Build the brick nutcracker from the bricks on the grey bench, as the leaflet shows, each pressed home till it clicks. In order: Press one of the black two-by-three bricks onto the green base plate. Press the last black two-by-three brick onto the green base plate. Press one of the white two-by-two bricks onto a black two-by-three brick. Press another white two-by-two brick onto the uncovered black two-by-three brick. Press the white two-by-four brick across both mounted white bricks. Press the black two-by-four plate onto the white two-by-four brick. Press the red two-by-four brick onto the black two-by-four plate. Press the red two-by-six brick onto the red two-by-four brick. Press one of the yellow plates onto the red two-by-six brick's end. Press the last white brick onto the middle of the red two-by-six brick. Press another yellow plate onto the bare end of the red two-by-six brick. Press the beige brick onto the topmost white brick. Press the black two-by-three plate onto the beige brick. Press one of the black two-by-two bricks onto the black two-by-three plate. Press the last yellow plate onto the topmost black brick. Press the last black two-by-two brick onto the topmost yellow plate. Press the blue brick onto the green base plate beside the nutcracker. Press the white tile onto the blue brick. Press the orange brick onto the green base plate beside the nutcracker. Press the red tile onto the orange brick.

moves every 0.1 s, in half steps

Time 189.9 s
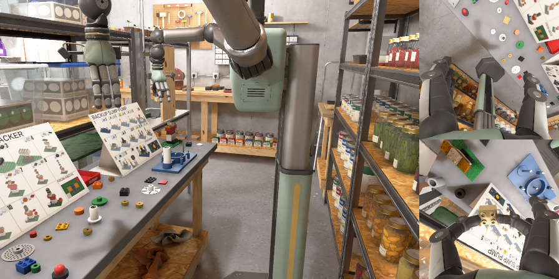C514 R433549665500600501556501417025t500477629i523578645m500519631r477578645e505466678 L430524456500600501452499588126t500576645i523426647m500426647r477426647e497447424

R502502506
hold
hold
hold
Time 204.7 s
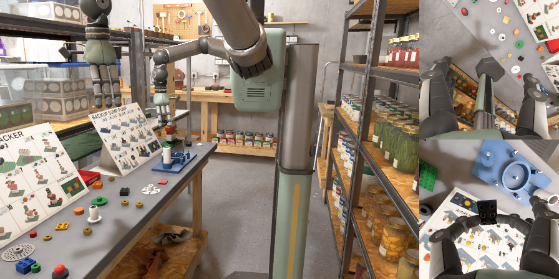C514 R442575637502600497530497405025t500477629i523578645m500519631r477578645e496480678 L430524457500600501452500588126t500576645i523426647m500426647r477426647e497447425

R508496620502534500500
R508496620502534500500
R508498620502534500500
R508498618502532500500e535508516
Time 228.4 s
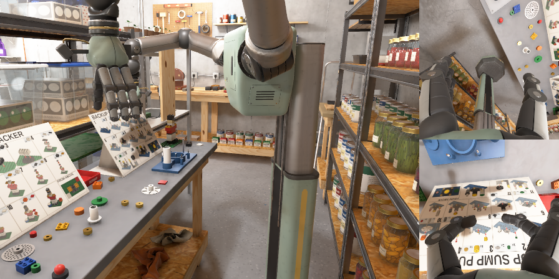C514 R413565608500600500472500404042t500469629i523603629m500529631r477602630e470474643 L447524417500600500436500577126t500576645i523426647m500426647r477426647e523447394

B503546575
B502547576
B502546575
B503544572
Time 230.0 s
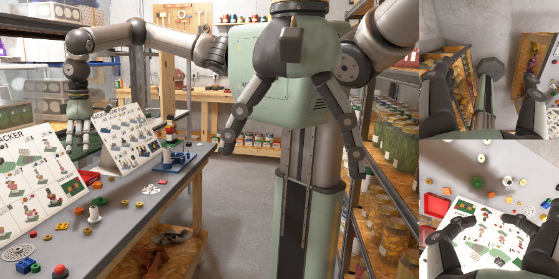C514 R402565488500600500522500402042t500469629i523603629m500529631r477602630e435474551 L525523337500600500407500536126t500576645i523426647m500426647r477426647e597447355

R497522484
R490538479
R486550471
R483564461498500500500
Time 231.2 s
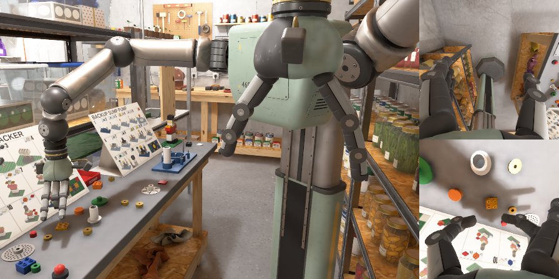C514 R392606463501600497521497402042t500469629i523603629m500529631r477602630e427494519 L525524337500600500407500536126t500576645i523426647m500426647r477426647e597447355

R497538490498502502500
R498524496
R500516500
R502508502e502520500
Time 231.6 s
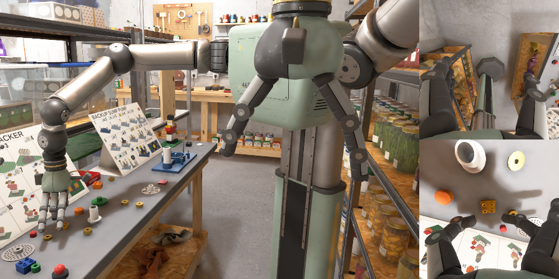C514 R391612462501600497520497402042t500469629i523603629m500529631r477602630e427499516 L525524337500600500407500536126t500576645i523426647m500426647r477426647e597447355

R502504502e500522500
Re500512496
hold
hold
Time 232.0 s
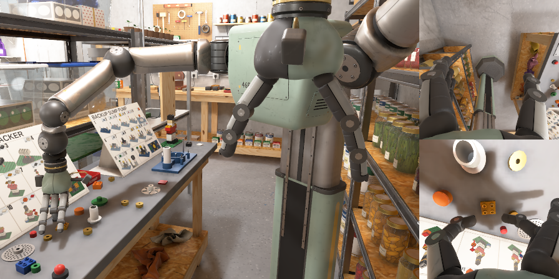C514 R391614462500600497520497402042t500469629i523603629m500529631r477602630e428501517 L525524337500600500407500536126t500576645i523426647m500426647r477426647e597447355

R502498502
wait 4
R500498504
hold
hold
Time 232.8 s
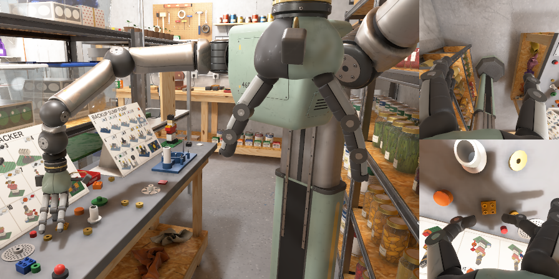C514 R391614462500600497520497402042t500469629i523603629m500529631r477602630e428501517 L525524337500600500407500536126t500576645i523426647m500426647r477426647e597447355

hold
R502506502
R502514502
R502524502
R502532502
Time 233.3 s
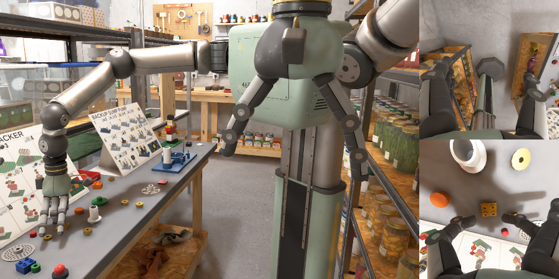C514 R391617462500600497520497402042t500469629i523603629m500529631r477602630e428503516 L525524337500600500407500536126t500576645i523426647m500426647r477426647e597447355

R502530502500498500500
R500522502t500503500m500498500
R502514502t500506500m500495500
R502506502t500509500m500491500
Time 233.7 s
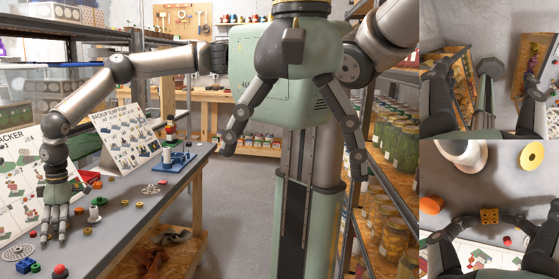C514 R391622462501600497521497402038t500471629i523603629m500527631r477602630e428507514 L525524337500600500407500536126t500576645i523426647m500426647r477426647e597447355

R502502502t500503500m500499500
Rt500502499i500498502m500497498r500499501
Rt500498500i500500501m500499500r500501500
Rt500501500m500495500
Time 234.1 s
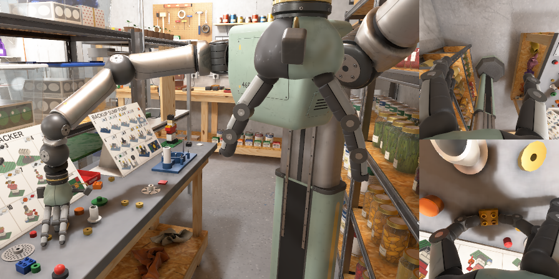C514 R391623462501600497521497402030t500475629i523602629m500522630r477602630e428507514 L525524337500600500407500536126t500576645i523426647m500426647r477426647e597447355

Rt500503500m500496501
Rt500505500m500496500
Rt500501499m500498499
Rt500502498i500499500m500495497r500499501
Ri500498501r500497502
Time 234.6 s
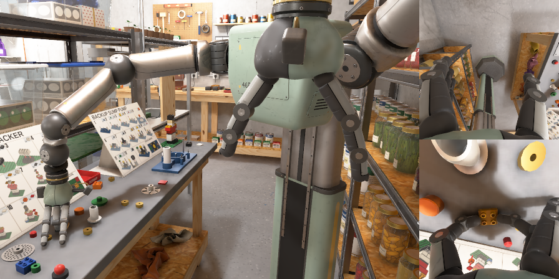C514 R391623462500600497521497402026t500476629i523600631m500520630r477601630e428507514 L525524337500600500407500536126t500576645i523426647m500426647r477426647e597447355

Rt500503499i500498502m500495498r500497503
Rr500497502
Ri500501499r500495503
Rr500496503
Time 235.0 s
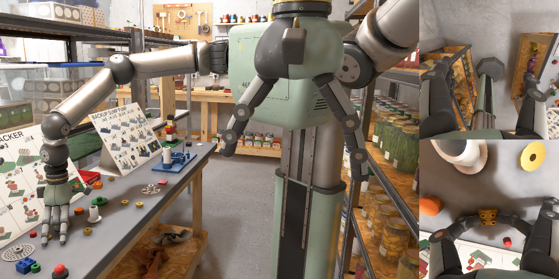C514 R391623462500600497521497402026t500476628i523596635m500519630r477595635e428507514 L525524337500600500407500536126t500576645i523426647m500426647r477426647e597447355

R502498502r500496503
R502486502
R502470502
R500450502500498500500t500504499i500502498m500494498r500498501
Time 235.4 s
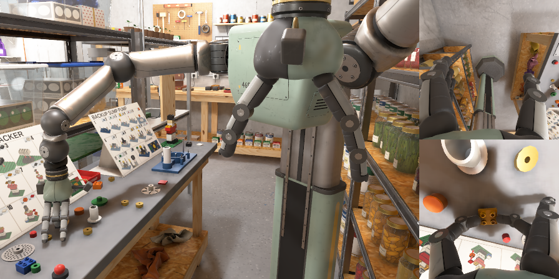C514 R391618462501600497521497402025t500476629i523594637m500519630r477593637e428505515 L525524337500600500407500536126t500576645i523426647m500426647r477426647e597447355

R500434502500494500500i500502499m500493498r500497502
R502418502500488500500t500505498i500501499m500492497r500496503e495448510
R502406502502482500500t500506498i500501499m500491497r500496503e498436506
R502396500502478500500t500507497i500499501m500490496r500495503
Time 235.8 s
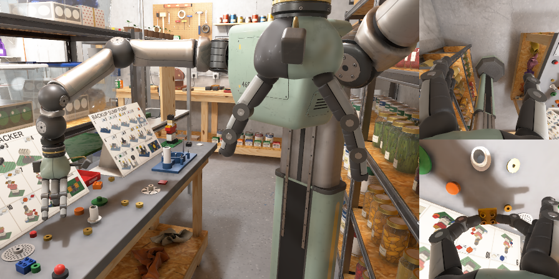C514 R391600462500600497532497405025t500476629i523594636m500519631r477589640e427494519 L525524337500600500407500536126t500576645i523426647m500426647r477426647e597447355

R502394500504476500500t500508497i500496503
R502398500504476500500t500509496i500495503m500488494r500497502
R502406500502476500500i500497502m500487494r500496502
R502418500502480500500i500497502m500486493r500495502
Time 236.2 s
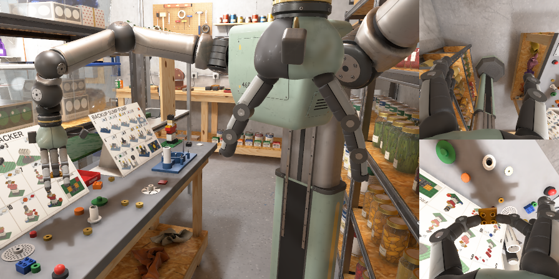C514 R391578462500600498549499413025t500477629i523590639m500519631r477584642e429481522 L525524337500600500407500536126t500576645i523426647m500426647r477426647e597447355

R502432500502486500500i500495503r500496502
R502446500502490500500i500496503r500496502
R502456500500492500500e505474492
R502466500
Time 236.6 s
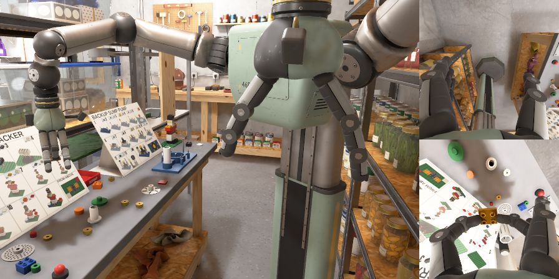C514 R391567461500600499555499416025t500477629i523586642m500519631r477580644e430474522 L525524337500600500407500536126t500576645i523426647m500426647r477426647e597447355

R502478502502498500500i500502498r500498501
R502488502
hold
hold
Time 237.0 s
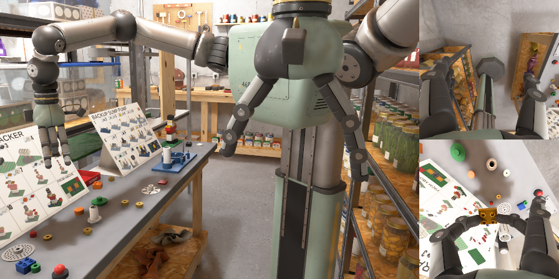C514 R392565461500600500555500417025t500477629i523584643m500519631r477578645e430472522 L525524337500600500407500536126t500576645i523426647m500426647r477426647e597447355

B500499499
B497494492
B492483478
R501500510498500500500 B486472462
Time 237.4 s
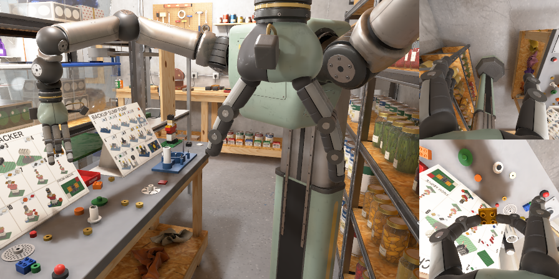C514 R391565468500600501553501415025t500477629i523584643m500519631r477578645e431472529 L520525339499600501408499539126t500576645i523426647m500426647r477426647e592447358

B480462449
B476455439
B473450433
B472449431
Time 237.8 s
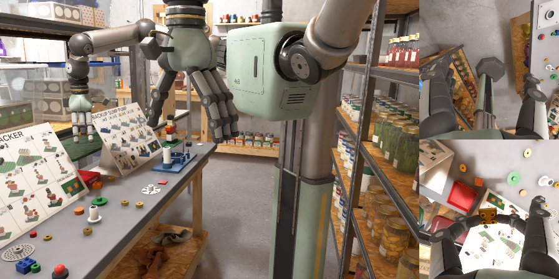C514 R389565532500600499534499406025t500477629i523584643m500519631r477578645e440473575 L489523379500600500418500557126t500576645i523426647m500426647r477426647e567447376

B474452434
B476456438
B480462448
B485471460
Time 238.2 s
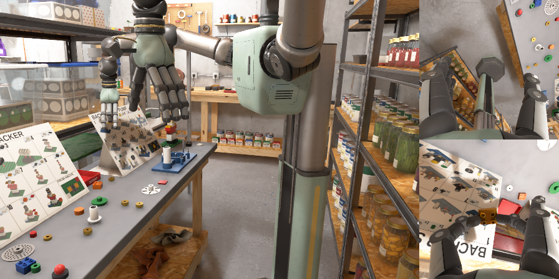C514 R398565582500600499517499402025t500477629i523584643m500519631r477578645e456473618 L470523414500600500429500571126t500576645i523426647m500426647r477426647e545447399

B491482475
B497492488
B500491489
B500481477
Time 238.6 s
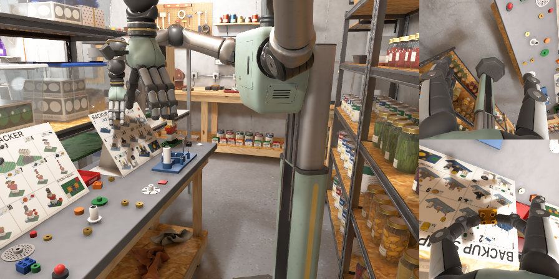C514 R401564594500600500512500401025t500477629i523584643m500519631r477578645e462473630 L464525422500600501433499574126t500576645i523426647m500426647r477426647e538447407

B499468462
R504504524498500500500 B498455449
R504504528 B497446439
B496441433
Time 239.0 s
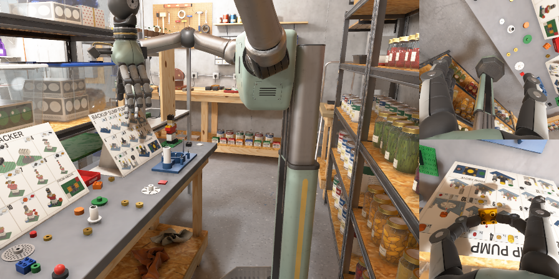C514 R411565643500600500495500400025t500477629i523584643m500519631r477578645e476473663 L445523464500600500446500584126t500576645i523426647m500426647r477426647e517446431

B496441431
B496445435
B497450440
B498459451
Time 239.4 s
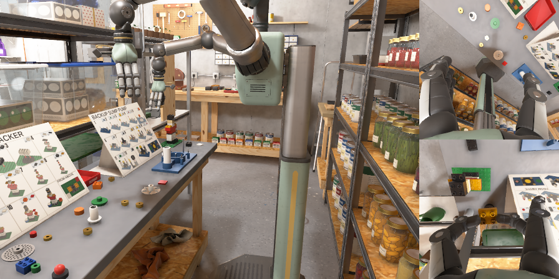C514 R433565694500600500477500403025t500477629i523584643m500519631r477578645e501472702 L432523511500600500463500593126t500576645i523426647m500426647r477426647e496447466

B498469462
B499482478
hold
hold
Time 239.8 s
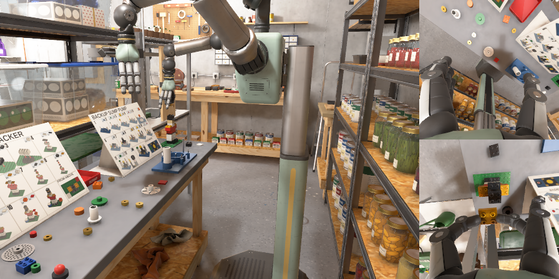C514 R441565708500600499471499404025t500477629i523584643m500519631r477578645e512472716 L430523526500600500469500595126t500576645i523426647m500426647r477426647e489447481

hold
hold
hold
hold
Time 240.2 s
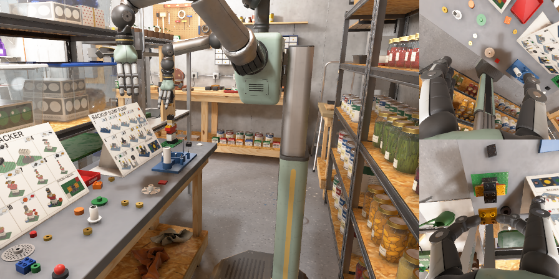C514 R441565707500600500471500404025t500477629i523584643m500519631r477578645e512473715 L429524524500600501468500595126t500576645i523426647m500426647r477426647e489447481

hold
hold
hold
hold
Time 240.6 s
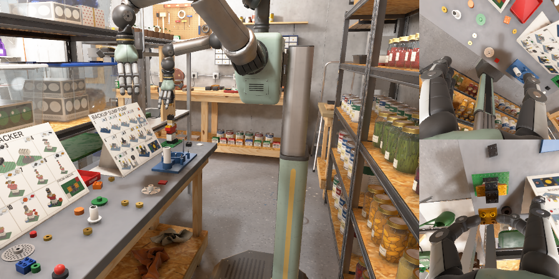C514 R441565707500600500471500404025t500477629i523584643m500519631r477578645e512473716 L429524525500600500469500595126t500576645i523426647m500426647r477426647e489447481

R507498491
R513502485498500500500
R515510485
R513518485498500502500
